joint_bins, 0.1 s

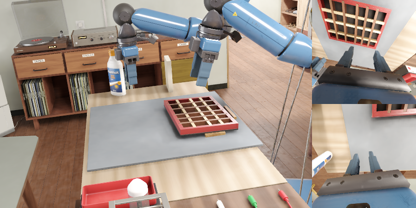R joints 13 28 81 0 -109 -10, 580 -329 117, 0 0 -100, 5 100 0, 30. L joints -39 14 112 -3 -110 27, 448 -65 171, 24 -13 -96, 20 98 -8, 60. Torso joints 608. Base. Camera 884 856 499, -29 -88 -37, -94 34 -8

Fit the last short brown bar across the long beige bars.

done
